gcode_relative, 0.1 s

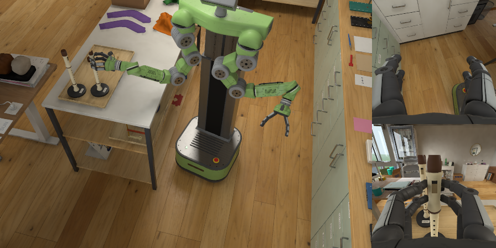R 370 -645 267, 23 -97 3, -97 -23 2, 19, tips 19 -16 144, 18 19 145, -18 19 145, -18 -18 144. L 203 465 79, 77 -1 -64, -4 -100 -3, 126, tips 18 74 147, 18 -74 147, -18 -74 147, -18 74 147. Base. Camera 1514 566 1607, -56 -29 -78, -46 89 1

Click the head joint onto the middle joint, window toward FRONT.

T1 G91 G1 X0.2 Y-0.5 Z3.7 A0.0 B0.0 C0.0 S4.5
T2 G91 G1 X0.1 Y-0.7 Z0.3
